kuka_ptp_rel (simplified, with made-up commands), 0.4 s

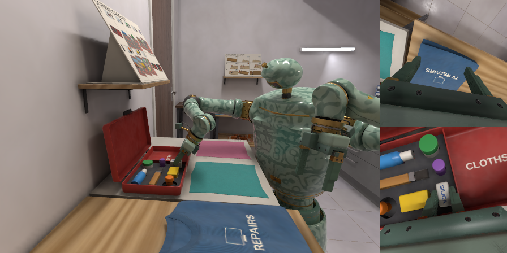R joints 117 32 -102 110 103 -117 -27, 596 -184 51, 45 -34 -82, -59 -81 2, 25. L joints 123 74 -77 127 147 -130 78, 450 324 168, 20 2 -98, 38 92 9, 96. Torso joints 155. Base. Camera 969 608 427, -47 -85 -24, -87 49 1

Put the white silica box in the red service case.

R: PTP_REL {A1 -1.05, A2 0.07, A3 -0.18, A4 0.22, A5 -1.51, A6 0.76, A7 0.34}
R: GRIP(19.2)
L: PTP_REL {A1 0.10, A2 0.10, A3 0.03, A4 0.11, A5 0.12, A6 -0.05, A7 0.05}
